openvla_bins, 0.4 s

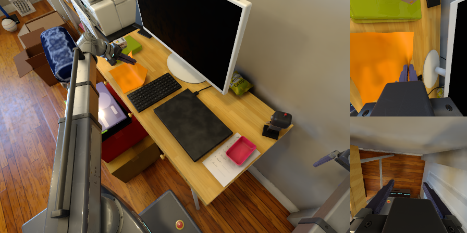R 540 202 645, 7 51 86, 61 66 -44, 80. L -213 -278 933, 58 9 81, 61 -71 -36, 4. Camera 717, -7 -51 -86

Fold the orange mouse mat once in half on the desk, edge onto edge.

128 128 128 128 128 128 255 88 152 119 126 126 129 0
